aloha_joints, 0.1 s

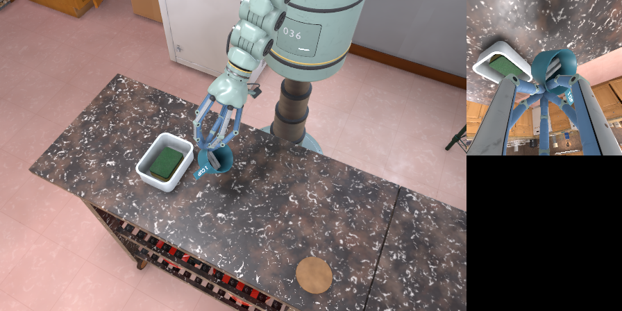R joints 6 16 -7 32 13 -10 -8, 567 -90 185, 54 -19 -82, 84 9 53, 0, tips 0 -6 189, 13 -4 191, 2 3 187, -5 6 189, -6 -2 189. Torso joints 413. Camera 1002 195 948, -48 -23 -85, -42 91 -1
[0.099, 0.284, -0.116, 0.555, 0.226, -0.169, -0.143, 0.00, 0.000, -0.006, 0.189, 0.013, -0.004, 0.191, 0.002, 0.003, 0.187, -0.005, 0.006, 0.189, -0.006, -0.002, 0.189, 0.413]

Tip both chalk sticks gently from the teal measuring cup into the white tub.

[0.239, 0.292, -0.170, 0.534, 0.131, -0.161, -0.214, 0.01, 0.000, 0.004, 0.184, -0.011, 0.004, 0.180, -0.005, -0.007, 0.181, 0.005, -0.007, 0.181, 0.011, 0.003, 0.181, 0.413]
